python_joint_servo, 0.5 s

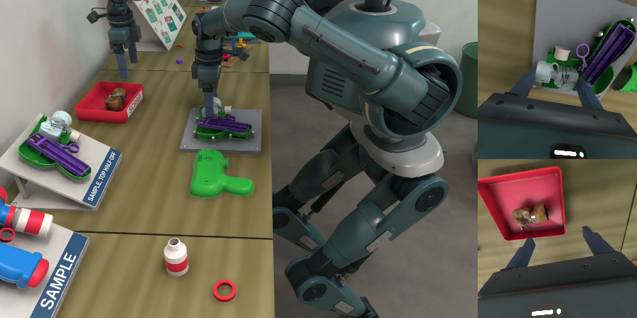R joints 114 40 -117 65 -69 88 -143, 568 -332 104, 0 0 -100, -29 -96 0, 93. L joints 122 -14 -115 82 -52 67 62, 370 -136 58, 0 0 -100, 31 95 0, 77. Torso joints 247. Base. Camera 537 789 579, -20 -77 -60, -97 25 0
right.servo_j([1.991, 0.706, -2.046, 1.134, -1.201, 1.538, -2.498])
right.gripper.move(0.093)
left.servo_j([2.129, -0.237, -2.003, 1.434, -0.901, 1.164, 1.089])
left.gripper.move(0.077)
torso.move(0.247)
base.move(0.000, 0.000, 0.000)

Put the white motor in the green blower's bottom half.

right.servo_j([1.989, 0.707, -2.047, 1.135, -1.201, 1.536, -2.498])
left.servo_j([2.130, -0.235, -2.002, 1.433, -0.900, 1.167, 1.086])
left.gripper.move(0.093)
torso.move(0.248)
